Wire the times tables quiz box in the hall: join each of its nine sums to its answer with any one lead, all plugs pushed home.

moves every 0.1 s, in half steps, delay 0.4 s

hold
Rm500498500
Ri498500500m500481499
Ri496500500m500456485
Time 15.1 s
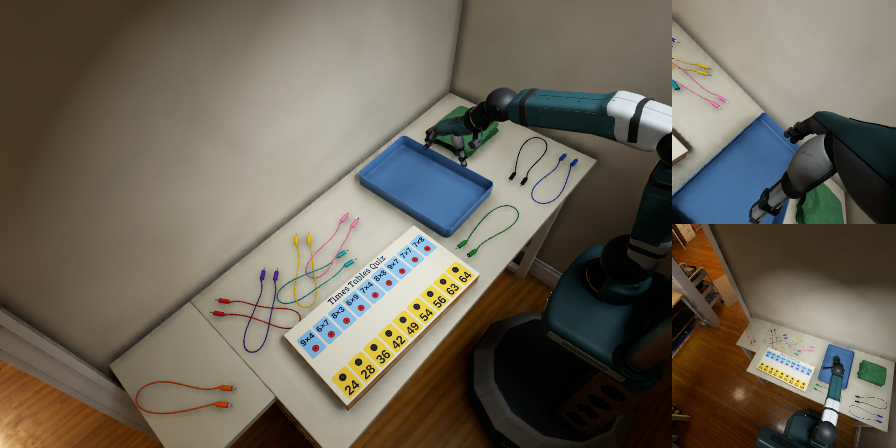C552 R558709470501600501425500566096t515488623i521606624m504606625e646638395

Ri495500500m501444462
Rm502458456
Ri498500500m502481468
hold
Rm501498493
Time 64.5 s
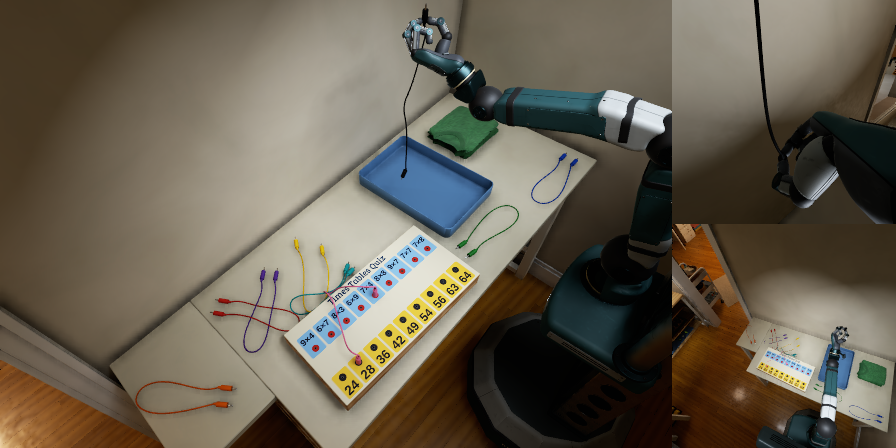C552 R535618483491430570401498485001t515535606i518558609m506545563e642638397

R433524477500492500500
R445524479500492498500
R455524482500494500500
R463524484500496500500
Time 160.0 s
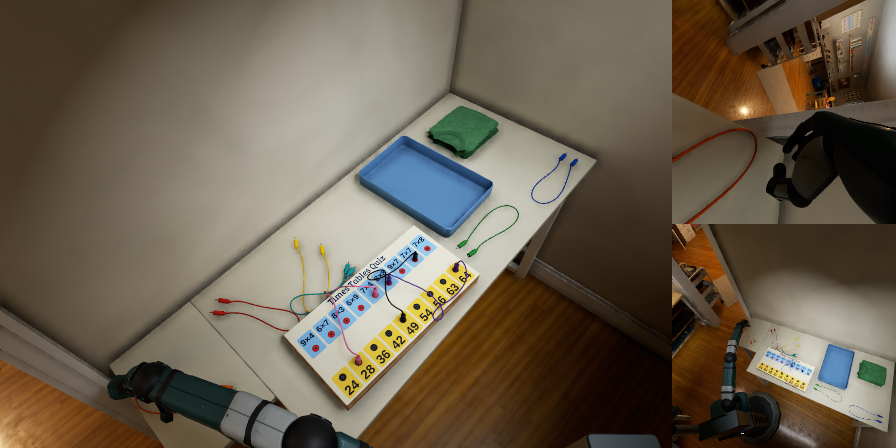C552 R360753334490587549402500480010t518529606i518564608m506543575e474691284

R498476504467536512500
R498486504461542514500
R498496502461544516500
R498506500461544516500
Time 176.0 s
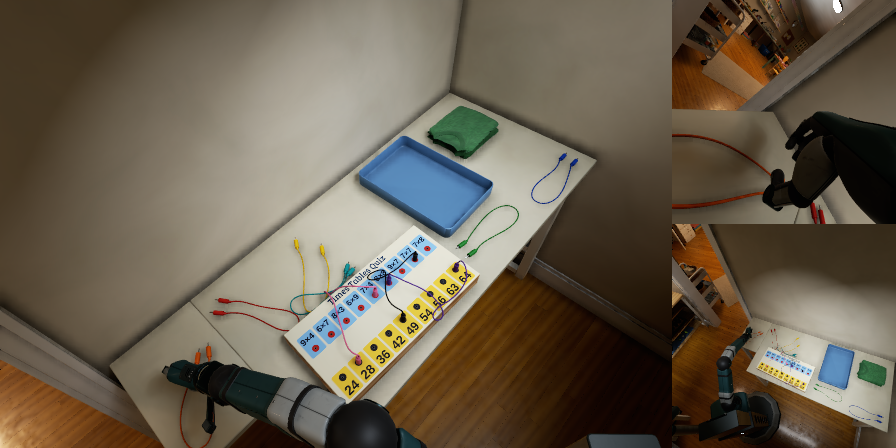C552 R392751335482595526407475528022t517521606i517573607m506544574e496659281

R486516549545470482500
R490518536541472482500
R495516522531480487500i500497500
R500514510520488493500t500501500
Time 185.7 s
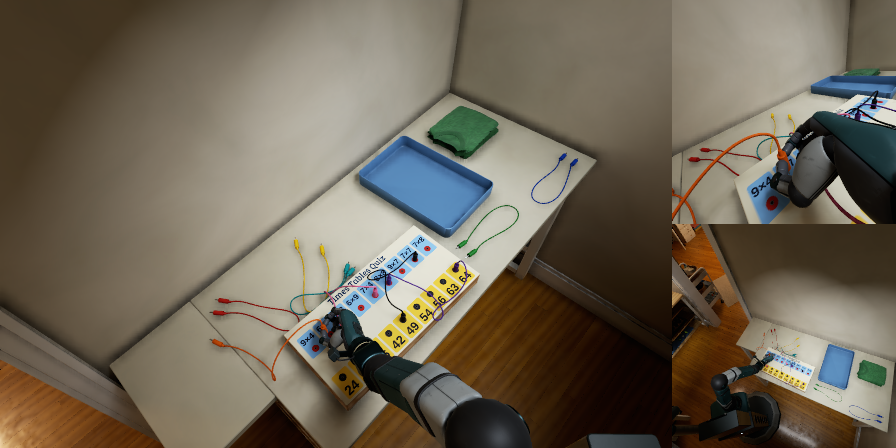C552 R472742359425563519524500597002t516535606i518558608m506546562e534641276

R494504496500498498500
R485512489500494496500
R469522478500488494500
R459530472502486494500
R469528478502490496500
R485524487500494498500
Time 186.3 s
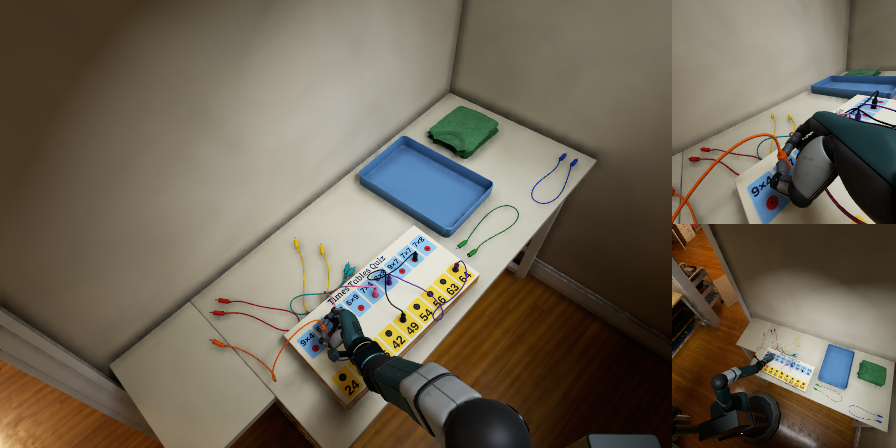C552 R471742358425563518524500597002t516535606i518558608m506546562e534641276

R494516496
R498514498
R498508500
R498504500
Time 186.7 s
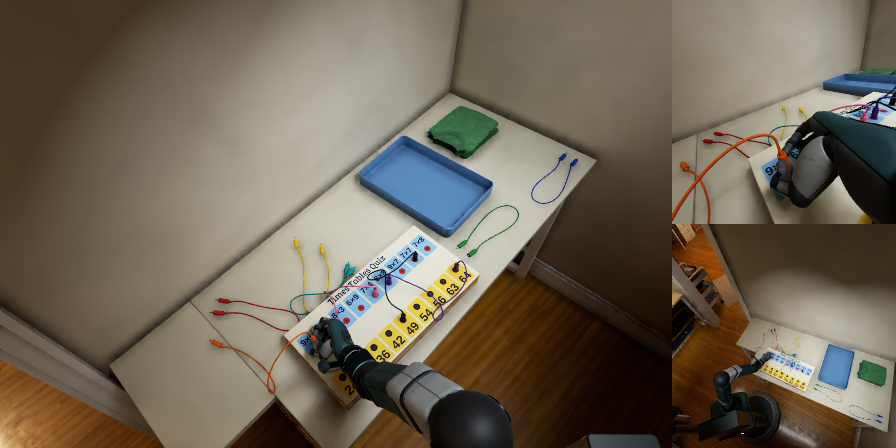C552 R465748354426566513515498599002t516535606i518558608m506546562e529643279

R500502500
hold
R500502500
hold
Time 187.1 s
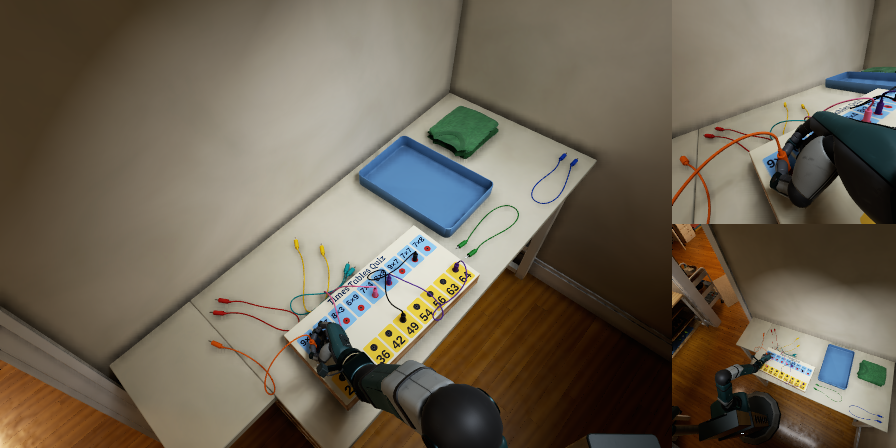C552 R464751353426566512514498599002t517535606i518558608m506546562e528644282

Ri502491495m500500501
Rt501511495i502490494
Rt501514493i503488492
Rt500512494i502489493
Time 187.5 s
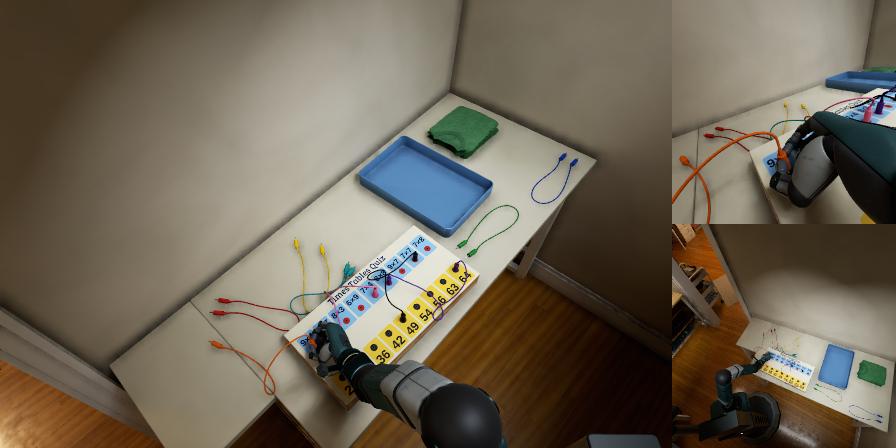C552 R464751353426566512514498599002t517535606i518558608m506546562e527644282

R502502500t501514493i503488493
R504502500t501515491i503486491
R504502500t501517490i502485490
R504502502500500500500t501518490
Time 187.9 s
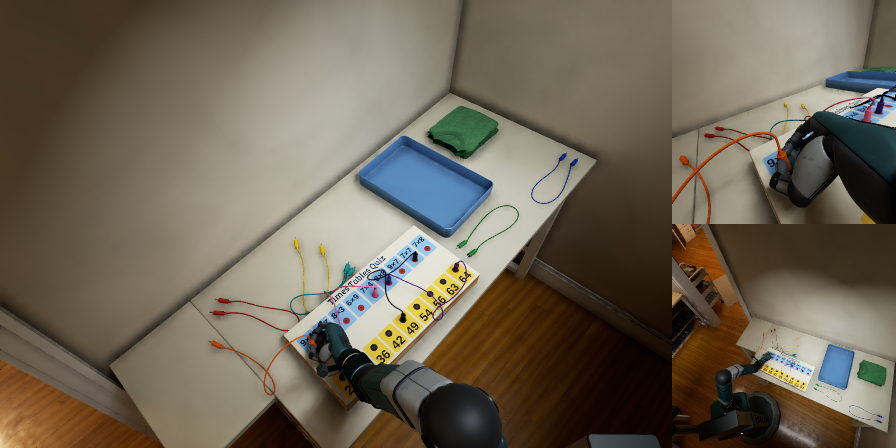C552 R464751353426566512514498599002t517535606i518558607m506546563e527644282

R506506500i501485490
R506510498t502518489
R504516498
R504520498
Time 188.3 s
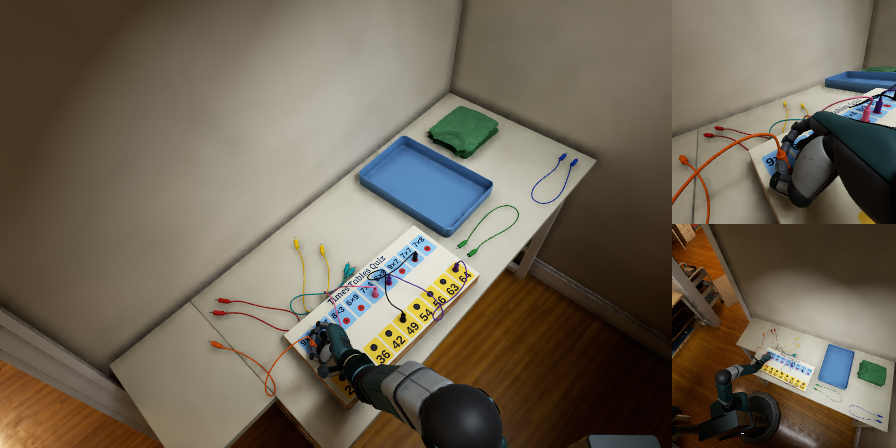C552 R464751353426566512515498599002t517535606i521557607m506546563e528644282

R502520496
R502524496
R502524498
R502522498
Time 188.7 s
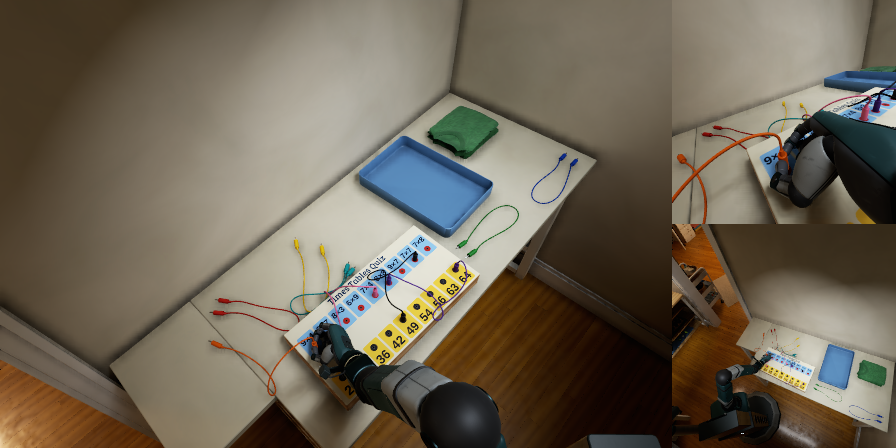C552 R465753353426566513515498599002t517535606i519557607m506546563e527644283

R502516498
Rt502518490
hold
hold
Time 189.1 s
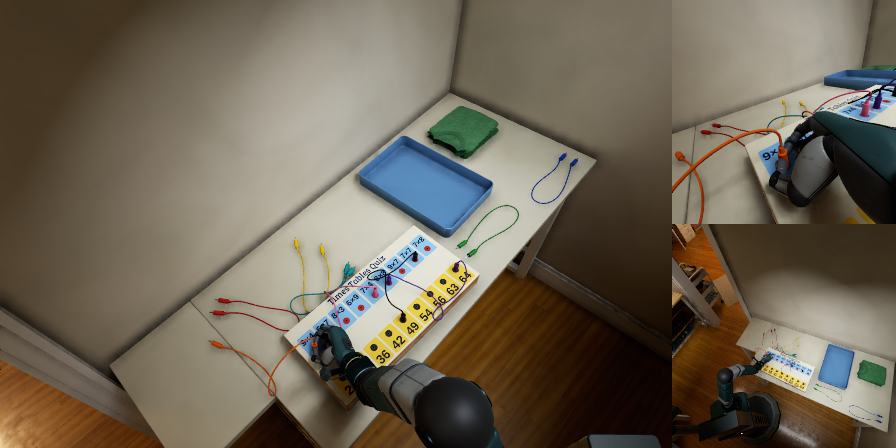C552 R465755353426566513515498599002t518535606i519558608m506546563e526645285

hold
R502506498t500515492i502486491
R502500500t500507497i501494497
R502498500t500499500i500501500
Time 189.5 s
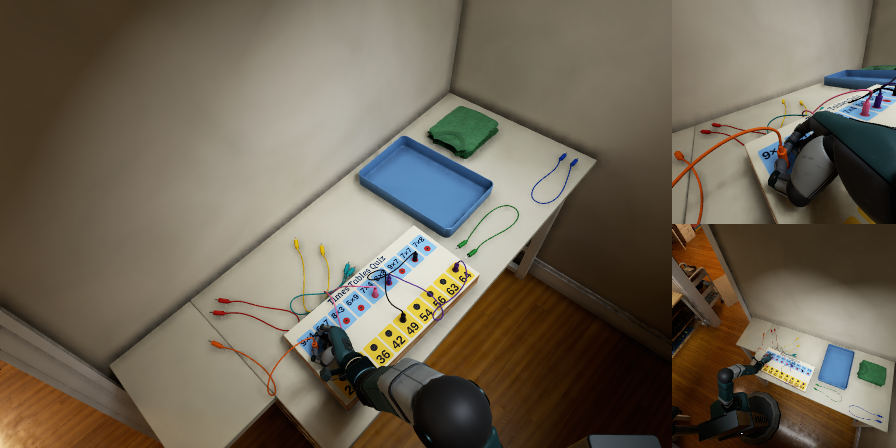C552 R465756353426566513515498599002t519535606i519558608m506546563e525646285

R502496500500500500500
R508490498500502500500t500497500i500503500
R514482497t500495500i500504500
R526468495500504500500t498485501i498516500m500499505
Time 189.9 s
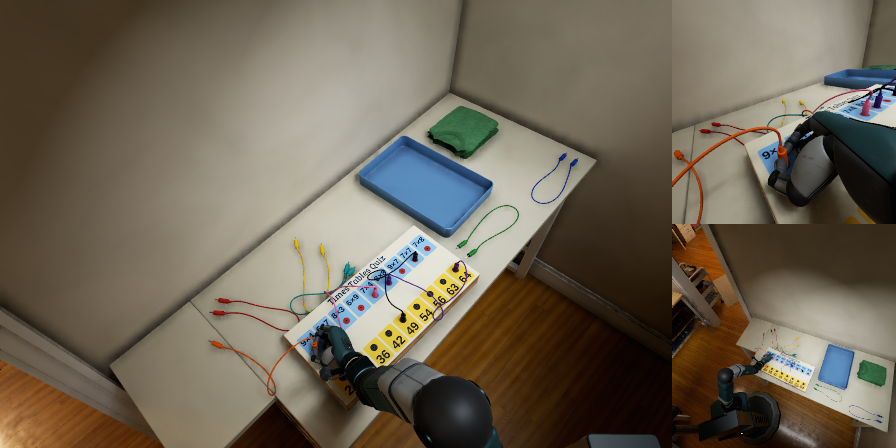C552 R465756353426567512515498599002t519535606i519558608m506546563e526645285

R534450494500506500500t496482509i496525511m500498507
R532432494500506500500t497481516i497522517m500498507
R520416495502502498500t500483516m500500506
R494412502509490488500t500489510i500503506m500500505
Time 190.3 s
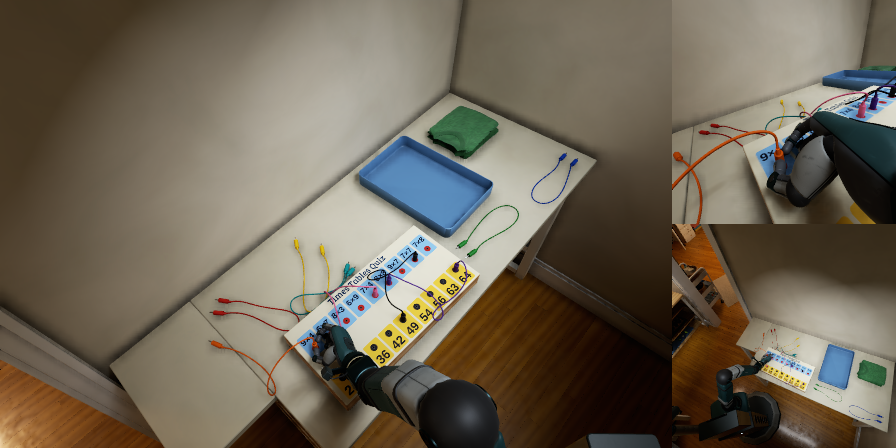C552 R467753352427567513516498599007t519532606i519561608m506546563e528644282

R463418510515478477500t500495503i499503501
R433446519517470473500t499498501
R413476522519466471500t499498500
R399500525521464473500
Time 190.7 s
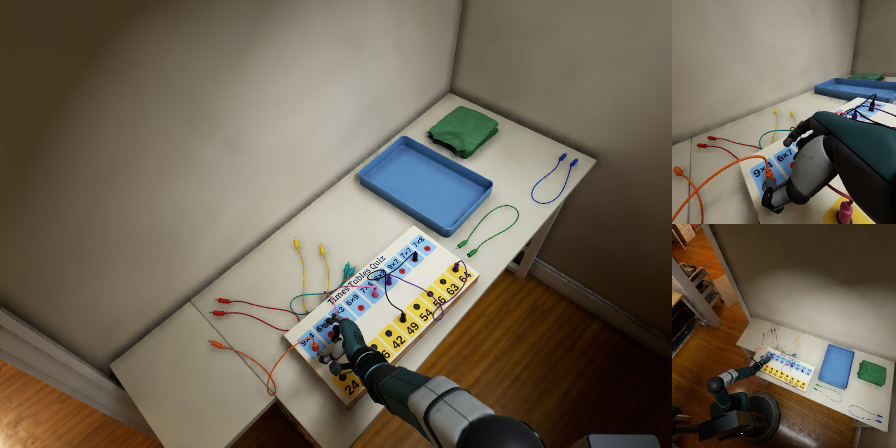C552 R473739351427567516519498598041t517510621i516588624m506543571e538638268

R391512525521466477500t499499500
R389522523519468479500
R387528523519468479500
R387532525521468479500
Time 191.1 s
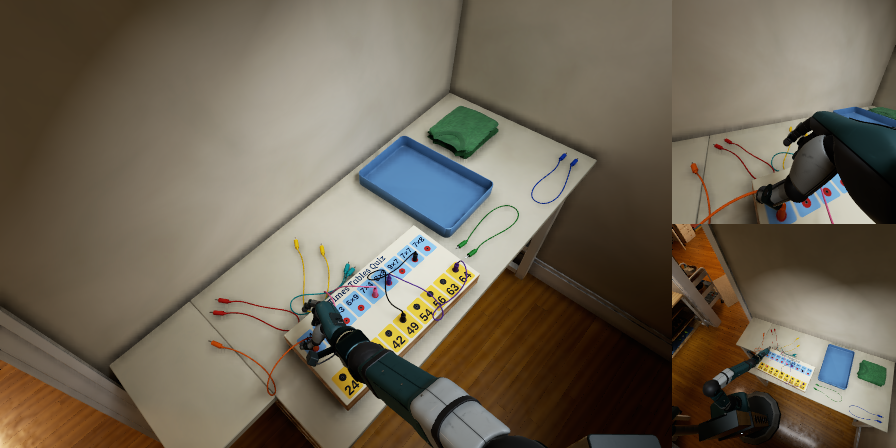C552 R461727355439578511497484599048t516504625i515590625m506544574e539638266

R389536525521470481500
R393540521523470481500
R399544519525470479500
R413550516527470479500
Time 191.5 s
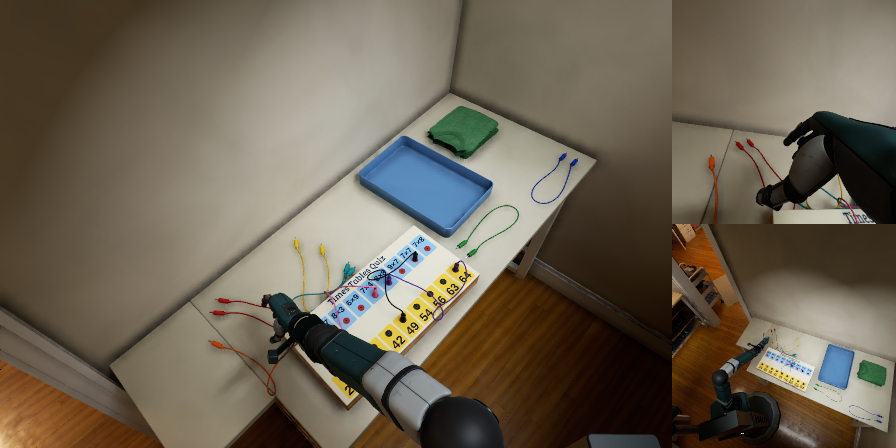C552 R438732361452587509468473591049t515503624i515590625m506544574e525644279

R429554513525472479500
R456548508519480485500
R478536503512488493500
R492520500
